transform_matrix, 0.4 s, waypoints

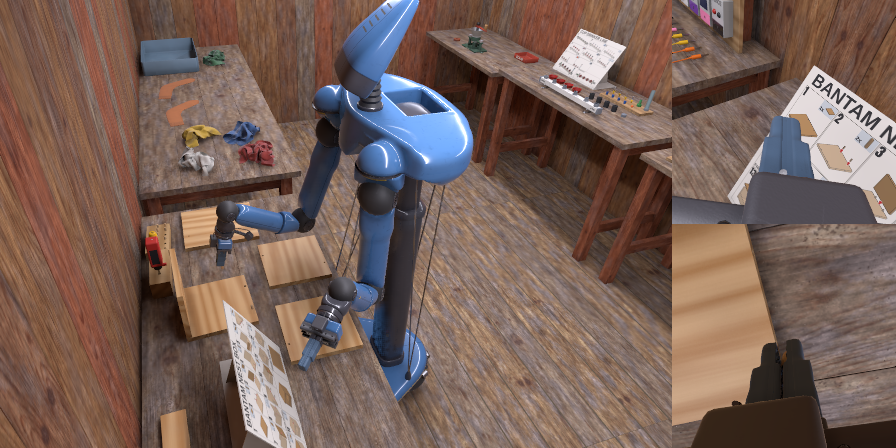R 531 -130 96, 22 -3 -97, -2 -100 2, 6. L 397 559 303, 67 69 -27, 72 -70 0, 0. Base. Camera 578 1312 1300, -26 -76 -60, -95 31 2
right matrix: 0.975 -0.017 0.223 0.531 -0.012 -1.000 -0.025 -0.130 0.223 0.022 -0.975 0.096; gripper: 0.006
left matrix: 0.186 0.718 0.671 0.397 0.190 -0.696 0.693 0.559 0.964 -0.001 -0.266 0.303; gripper: 0.000
base: 0.000 0.000 0.000

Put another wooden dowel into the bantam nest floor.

right matrix: 0.969 -0.003 0.246 0.471 -0.001 -1.000 -0.007 -0.066 0.246 0.006 -0.969 0.084; gripper: 0.000
left matrix: 0.186 0.718 0.671 0.397 0.190 -0.696 0.692 0.559 0.964 -0.001 -0.266 0.303
